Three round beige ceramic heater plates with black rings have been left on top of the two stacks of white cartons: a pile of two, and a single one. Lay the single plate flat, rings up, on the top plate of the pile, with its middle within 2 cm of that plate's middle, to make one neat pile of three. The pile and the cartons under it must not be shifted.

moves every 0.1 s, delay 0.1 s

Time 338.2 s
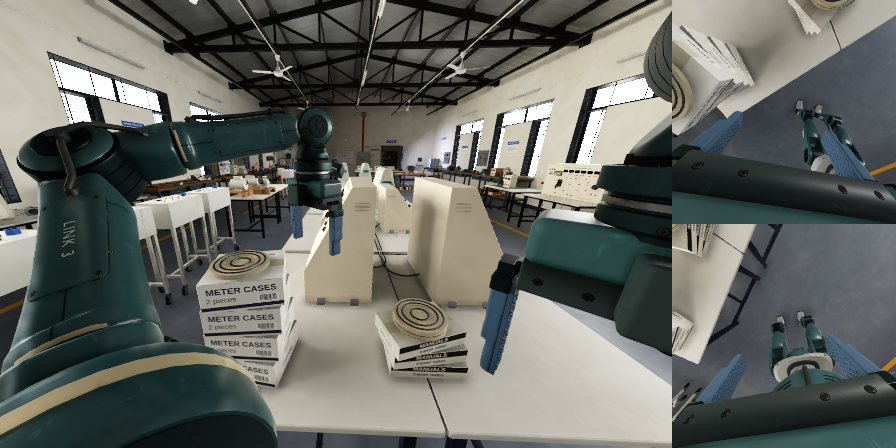C517 R543543274500600500569500427110e594501221 L490543355500600501568501427110e426504319

hold
L494500500500498498500
L485500501499495496500
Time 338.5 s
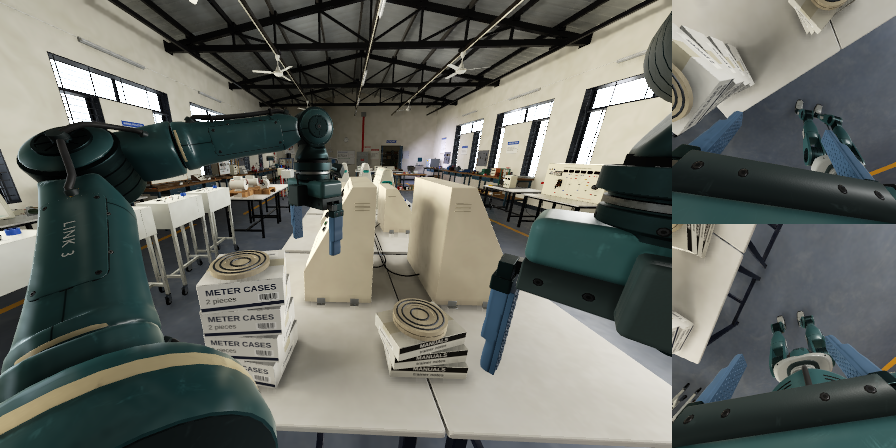C517 R543543274500600500569500427110e594501221 L490543355500600501568501427110e426504319

L473501503499491493500
L465502504499488491500e467529491
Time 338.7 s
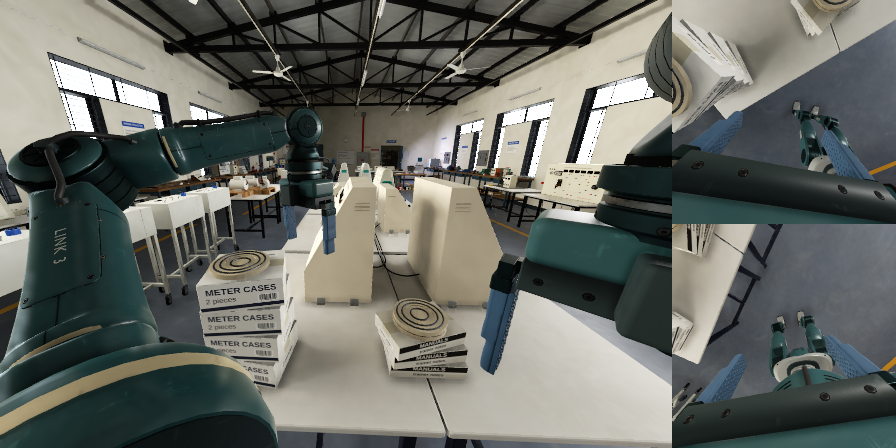C517 R543543274500600500569500427110e594501221 L486543356504600500572497431110e422507319

L462502504499486490500e467520479
L461502504499486490500e469517474
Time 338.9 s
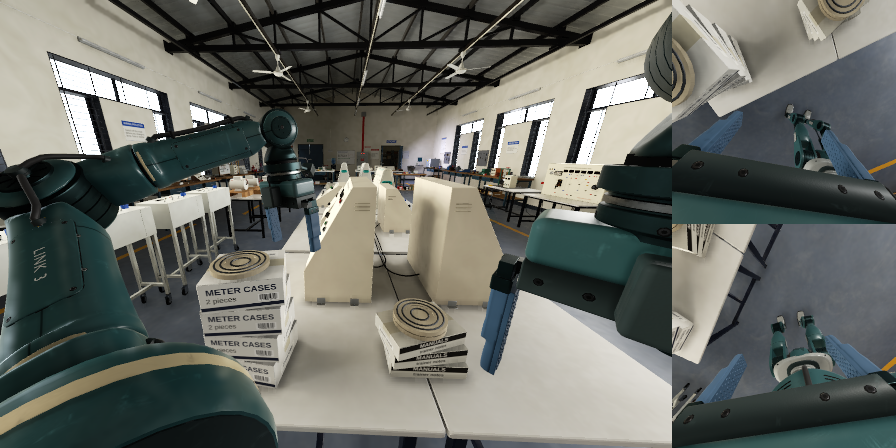C517 R544543274500600500569500427110e594501221 L478543357512599501578491438110e415514317

L460503505498485490500e472520476
L461504506498486490500e476519477
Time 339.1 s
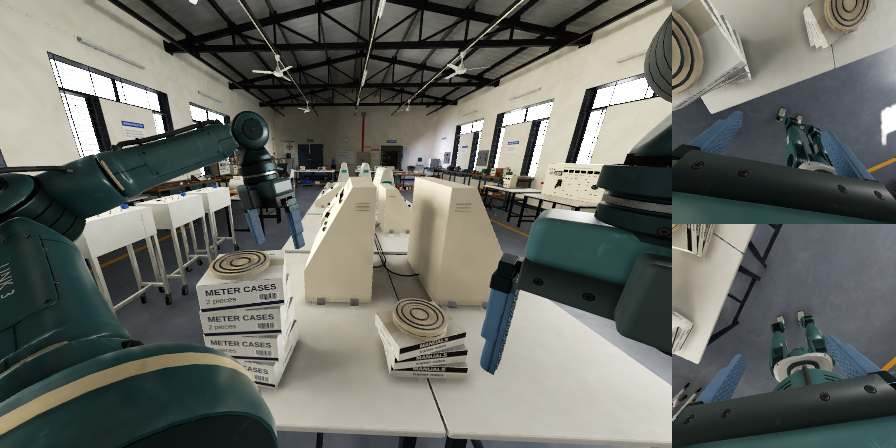C517 R544543275500600500569500427110e594501221 L469544358520598502583484447110e408518312

L462505508499485490500
L462506508499485490500
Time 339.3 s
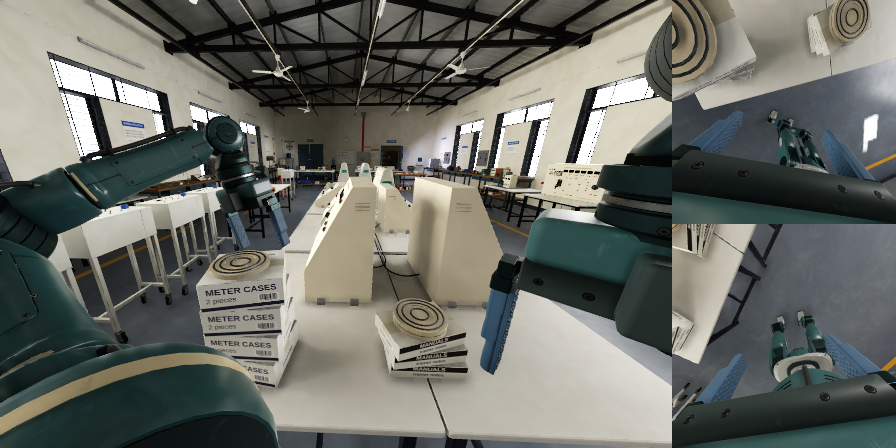C517 R543543274500600500569500427110e594501221 L461545359528596503587476457110e403522306

L464506508498486490500
L465507509498486490500
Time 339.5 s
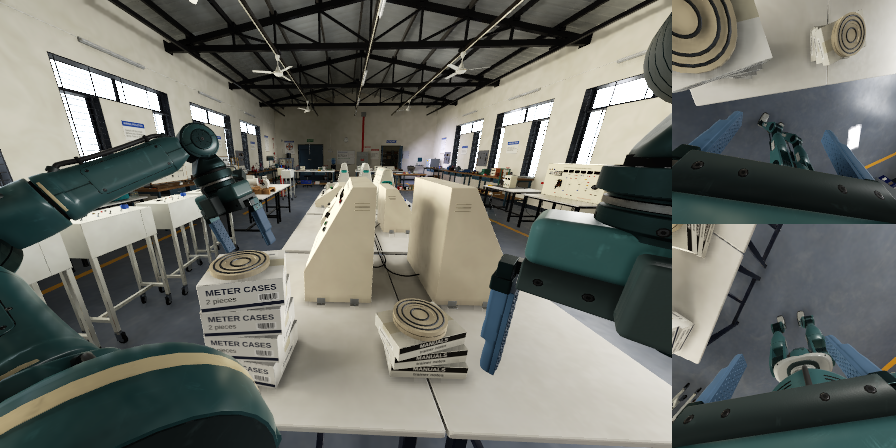C517 R543543275500600500569500427110e594501221 L452546361535594505589469467110e399525301

L465509511499485490500
L466510511499485490500
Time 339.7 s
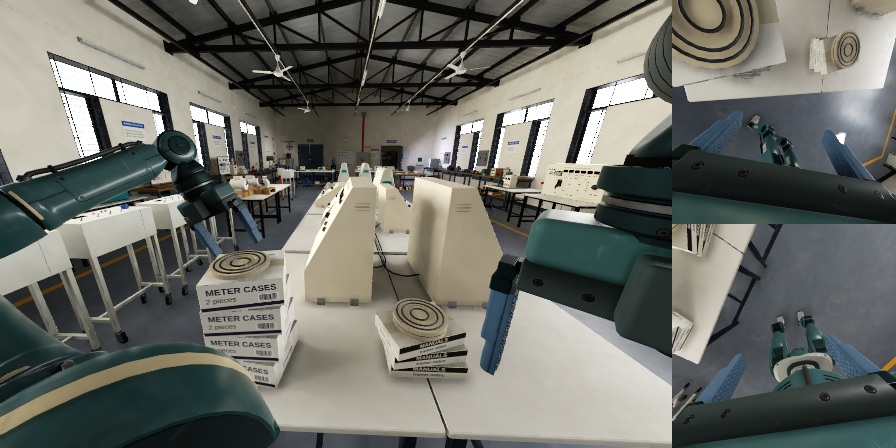C517 R543543274500600500569500427110e594501221 L445548363542591508589461477110e396527296

L467511512499485490500e492515488
L470513513499486490500e493518492
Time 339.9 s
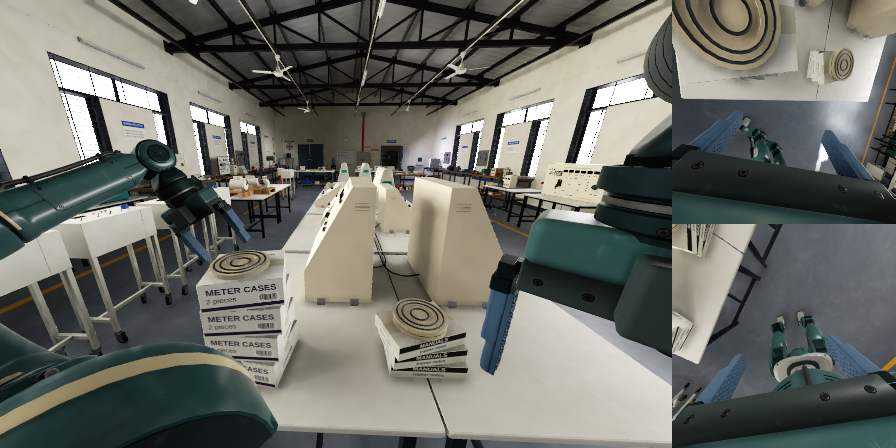C517 R543543274500600500569500427110e594501221 L437550365548587513588454487110e394530292

L471515515499486490500
L472516516498486490500
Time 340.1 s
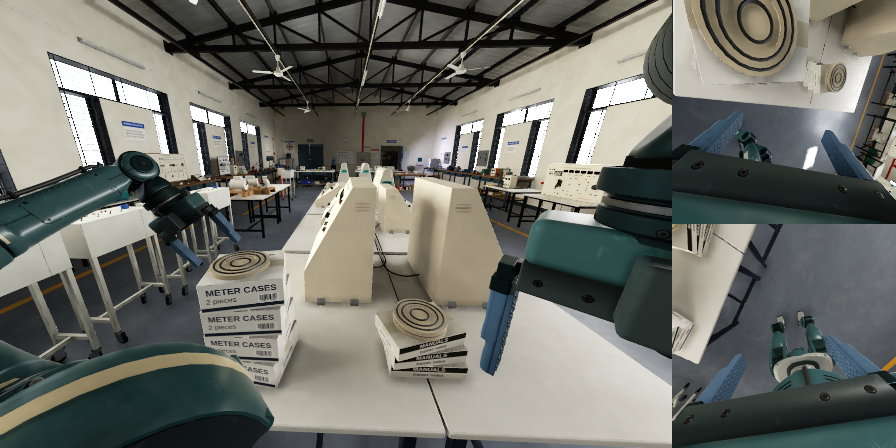C517 R543544274500600500569500427110e594501221 L430553368553583518585447497110e392534290

L473518517498485490500
L475521519499485490500
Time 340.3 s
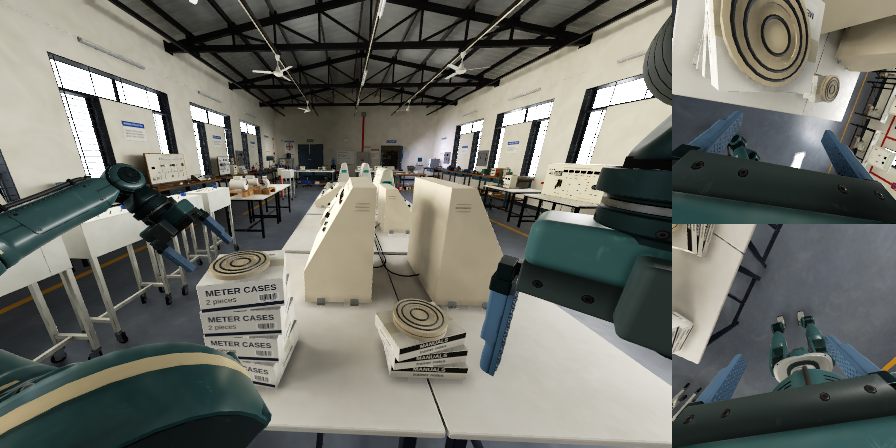C517 R543544274500600500569500427110e594501221 L424557372557579522580440506110e391537289

L478524520499486490500
L480526521499486490500
